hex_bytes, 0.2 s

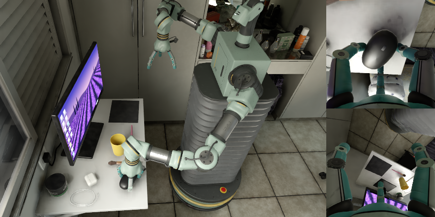R 37 755 1154, 0 100 0, 9 0 -100, 142, tips 0 -82 147, 71 41 147, -71 41 147. L -87 1006 565, -8 100 -4, 83 8 55, 69, tips 0 44 146, 39 -22 147, -34 -20 146. Camera 1037, 4 69 72, 100 -6 0

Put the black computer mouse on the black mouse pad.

8008008008008008000008008008008008008008008008008918216687F481781A9DF8008008007F38067F7800800800
